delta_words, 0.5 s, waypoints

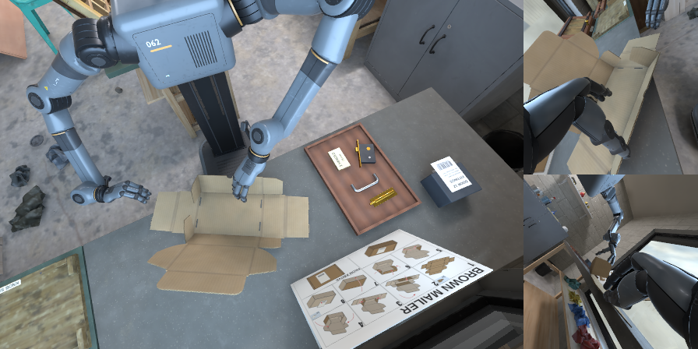R -507 870 285, 79 59 -19, 62 -77 17, 0, tips 16 39 123, 24 55 125, 6 55 124, -13 56 121. L -100 779 302, 5 100 4, 64 -6 76, 96, tips 17 13 122, 29 -106 124, 6 -107 125, -18 -107 121. Base. Camera 1690, -6 92 38, 100 7 0

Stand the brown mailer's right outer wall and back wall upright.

R right 1 down 41 away 5 ccw 1 tipright 3 open 19t501490501i501510500m500510500r499509500 L left 46 down 25 away 17 tipaway 2 ccw 27 tipright 1t500500500i500500500m500500500r500500500
